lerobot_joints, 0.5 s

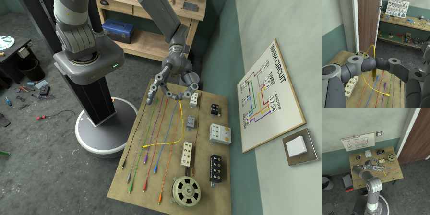R joints 2 25 49 126 124 -112 85, 567 83 354, 68 -69 -27, -70 -72 7, 0, tips 0 -12 158, 30 95 176, 0 6 160, -30 95 176. Torso joints 776. Base. Camera 706 -200 760, -31 45 -84, 71 70 11
{"j1.pos": 2.4, "j2.pos": 24.7, "j3.pos": 48.6, "j4.pos": 126.0, "j5.pos": 123.6, "j6.pos": -111.6, "j7.pos": 84.8, "grip.pos": 0, "thumb_x.pos": 0.0, "thumb_y.pos": -12.1, "thumb_z.pos": 158.3, "index_x.pos": 30.3, "index_y.pos": 94.9, "index_z.pos": 176.4, "middle_x.pos": 0.0, "middle_y.pos": 5.6, "middle_z.pos": 160.4, "ring_x.pos": -30.3, "ring_y.pos": 94.9, "ring_z.pos": 176.4, "t1.pos": 776.0, "forward.pos": 0.0, "left.pos": 0.0, "turn_left.pos": 0.0}

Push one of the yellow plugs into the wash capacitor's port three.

{"j1.pos": 3.5, "j2.pos": 41.3, "j3.pos": 45.0, "j4.pos": 114.8, "j5.pos": 105.7, "j6.pos": -109.1, "j7.pos": 81.1, "grip.pos": 0, "thumb_x.pos": 0.0, "thumb_y.pos": -0.2, "thumb_z.pos": 150.2, "index_x.pos": 30.3, "index_y.pos": 95.5, "index_z.pos": 175.8, "middle_x.pos": 0.0, "middle_y.pos": -12.9, "middle_z.pos": 147.8, "ring_x.pos": -30.3, "ring_y.pos": 95.5, "ring_z.pos": 175.8, "t1.pos": 775.7, "forward.pos": 0.0, "left.pos": 0.0, "turn_left.pos": 0.0}
